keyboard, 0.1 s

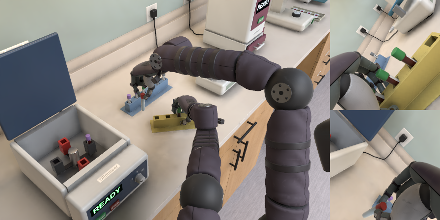R -71 674 863, -5 100 8, -88 -9 47, 0, tips 15 30 139, 15 54 141, 7 35 68, -9 34 60, -22 33 54. L 80 829 922, -33 89 32, 4 35 -93, 28, tips 15 -18 139, 21 -61 140, 4 -61 140, -13 -60 137, -27 -59 121. Camera 868, 1 65 76, 100 -1 0

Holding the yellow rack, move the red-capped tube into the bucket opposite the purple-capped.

R> a16 r8 s14 L> x15
